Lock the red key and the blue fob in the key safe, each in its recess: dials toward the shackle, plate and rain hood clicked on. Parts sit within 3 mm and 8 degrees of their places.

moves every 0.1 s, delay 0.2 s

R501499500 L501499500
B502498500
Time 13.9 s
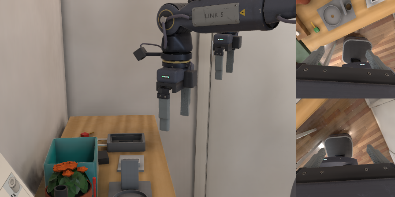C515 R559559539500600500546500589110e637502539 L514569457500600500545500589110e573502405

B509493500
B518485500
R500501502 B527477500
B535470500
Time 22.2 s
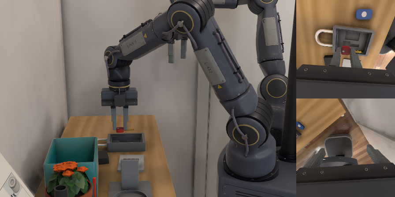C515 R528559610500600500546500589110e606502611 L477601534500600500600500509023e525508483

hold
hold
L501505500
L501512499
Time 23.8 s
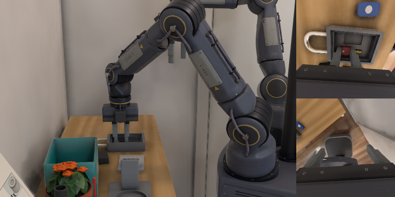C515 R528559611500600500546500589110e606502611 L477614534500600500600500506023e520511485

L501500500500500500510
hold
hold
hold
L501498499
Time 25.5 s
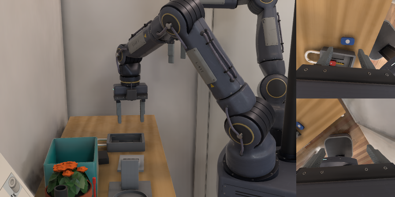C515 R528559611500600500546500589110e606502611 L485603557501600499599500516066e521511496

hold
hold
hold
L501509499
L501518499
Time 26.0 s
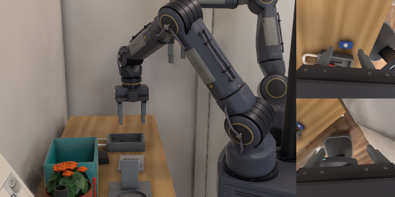C515 R528559611500600500546500589110e606502611 L485605559500600500599500517066e520511498

L501523499
L501521499
L501516499
L501510499
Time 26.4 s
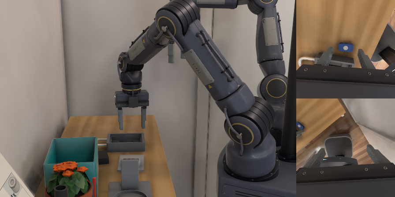C515 R528559611500600500546500589110e606502611 L485611559501600500599500517066e518513499

hold
L501501500
hold
hold
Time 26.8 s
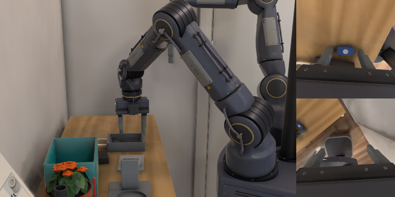C515 R528559611500600500546500589110e606502611 L486616559501600500599500517066e517514501

L501500499500500500460
L501500499500500500460
L500499499500500500460
hold
L501499500
L501500500500500501460
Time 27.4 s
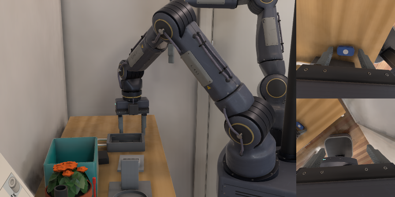C515 R528559611500600500546500589110e606502611 L485616559501600500599500517059e517514501

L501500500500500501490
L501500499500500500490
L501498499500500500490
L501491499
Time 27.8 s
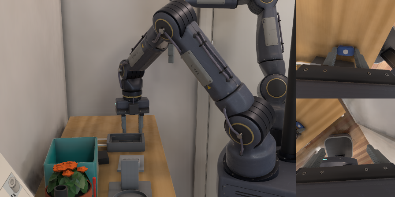C515 R528559611500600500546500589110e606502611 L486616559500600500599500517045e517514501

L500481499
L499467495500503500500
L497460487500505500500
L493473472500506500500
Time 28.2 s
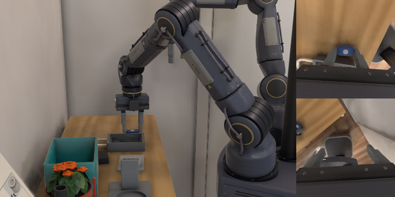C515 R528559611500600500546500589110e606502611 L485611558500600500599500516045e518513500

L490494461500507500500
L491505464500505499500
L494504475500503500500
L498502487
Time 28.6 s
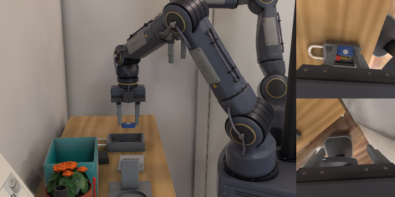C515 R528559611500600500546500589110e606502611 L482603546500600500600500507045e523509490

hold
hold
hold
L500506500
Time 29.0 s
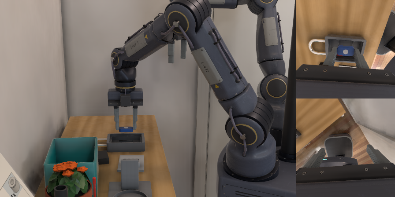C515 R528559611500600500546500589110e606502611 L481604542500600500600500505045e524509487

L500513499
L500517499
L501517499e490506501
L501514499e491506501
L501510499
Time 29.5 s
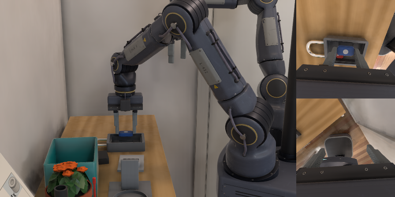C515 R528559611500600500546500589110e606502611 L481608542500600500600500505045e522510488

L501505500
L501503500
L501502500
L501503500
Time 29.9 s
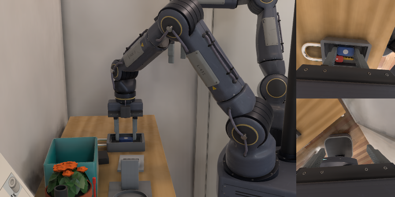C515 R528559611500600500546500589110e606502611 L481613542500600500600500506045e519512488

L501503499
L501504499
hold
hold
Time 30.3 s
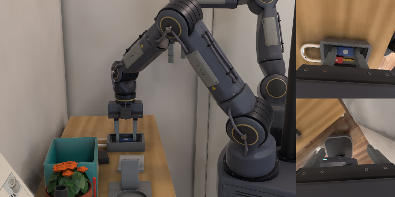C515 R528559611500600500546500589110e606502611 L481614542500600500600500505045e519512489

L501500499500500500510
hold
hold
hold
hold
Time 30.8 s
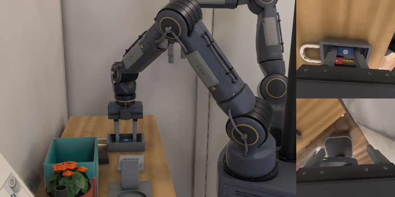C515 R528559611500600500546500589110e606502611 L481615542500600500600500505047e519512489

hold
L501498500
L501490500
L501480498500498500495
L502475488500490500500
L503476477500481500500
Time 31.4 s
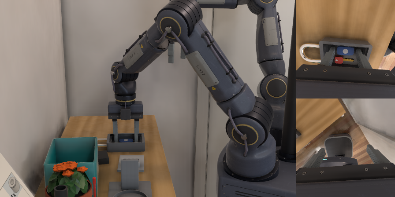C515 R528559611500600500546500589110e606502611 L481614541500600500600500505055e519512488

L505484468500472500500
L505492466500467500500
L505497467500464500500
L505499469500463500500
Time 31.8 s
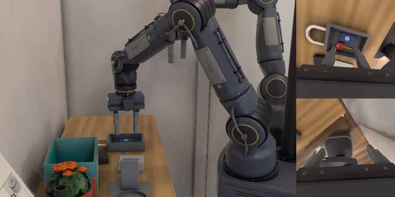C515 R528559611500600500546500589110e606502611 L482605534500600500596500529050e527507482

L505499471500463499500
L505499472500464499500
L504500471499464500500
L505500469499465500500
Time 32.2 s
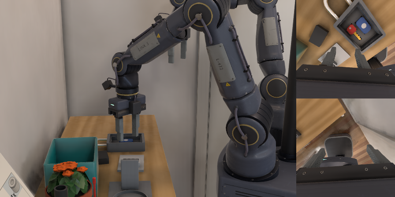C515 R528559611500600500546500589110e606502611 L484604521500600501568499573050e534504477

L505499467500466500500
L506499467500470500500
L505500472500478500500
L504500480500486500500
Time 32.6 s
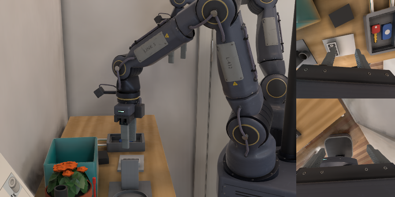C515 R528559611500600500546500589110e606502611 L485604508500600500523500597050e541503473

L502499489500493500500
hold
hold
hold
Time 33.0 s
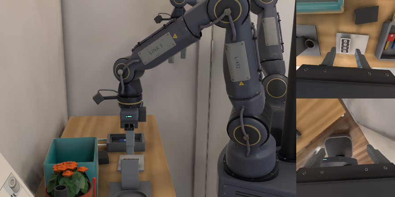C515 R528559610500600500546500589110e606502611 L486604499500600501500499600050e545502470

L501509500
L501518500
L501523499
L501521499
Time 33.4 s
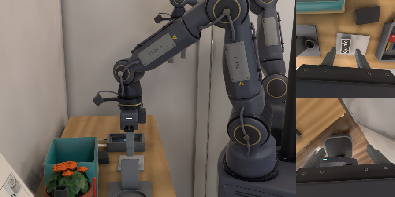C515 R528559610500600500546500589110e606502611 L486607499500600500500500600050e544502471

L501515499
L502510500
L501504500
L501501500
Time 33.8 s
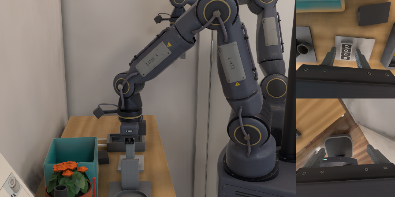C515 R528559610500600500546500589110e606502611 L486614499500600500500500600050e539504473

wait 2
L501499500500500500460
L501499500500500500460
L500499500500500500460
hold
L501500500500499500464
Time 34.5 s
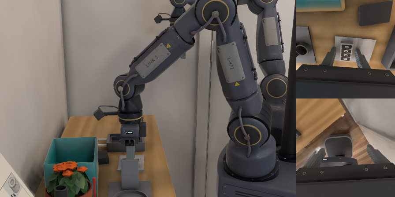C515 R528559610500600500546500589110e606502611 L487615499501600500500500600050e538504473

hold
L501495500500501500500
L501486500500502501500
L499476504500508501500
